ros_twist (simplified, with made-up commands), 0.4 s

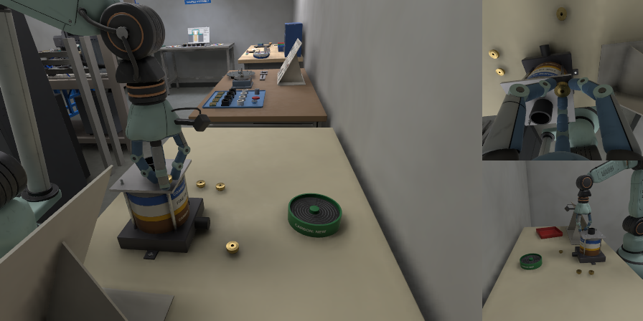R 333 4 168, -1 0 -100, -69 -73 0, 24, tips 0 -20 147, 17 10 147, -18 10 146. Base. Camera 500 -430 431, -4 88 -47, 100 2 -5

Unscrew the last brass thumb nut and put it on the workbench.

twist: {linear: {x: 0.001, y: -0.001, z: 0.001}, angular: {x: 0.00, y: 0.00, z: 1.76}}
gripper: {position: 0.004}
thumb: {thumb_x: 0.000, thumb_y: 0.063, thumb_z: -0.033}
index: {index_x: -0.067, index_y: -0.037, index_z: -0.050}
middle: {middle_x: 0.064, middle_y: -0.035, middle_z: -0.048}
cmd_vel: {linear: {x: 0.000, y: 0.000}, angular: {z: 0.000}}
